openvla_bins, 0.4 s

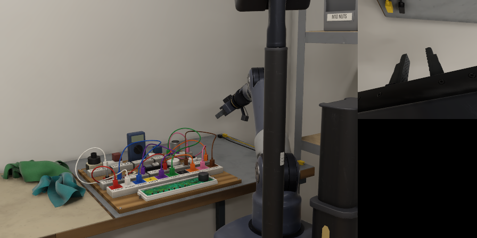R 197 -24 1973, -46 40 79, -68 42 -61, 34. Base. Camera 547, -3 -98 -22

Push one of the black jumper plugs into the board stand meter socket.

135 166 181 102 163 170 78 128 128 128
